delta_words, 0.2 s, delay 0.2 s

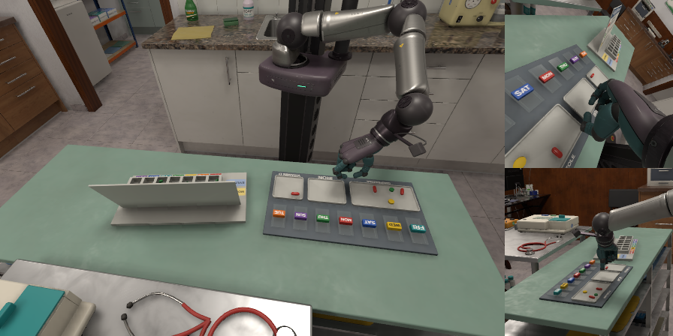R 254 549 516, -1 100 0, -100 -1 -6, 7, tips 17 31 106, 18 63 108, 6 43 74, -10 40 66, -21 39 60. Base. Camera 1414, -3 69 72, 100 4 0

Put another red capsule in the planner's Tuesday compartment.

R right 77 down 8 cw 4 open 1t500500500i500500500m500500500r500500500l500500500 B500500500
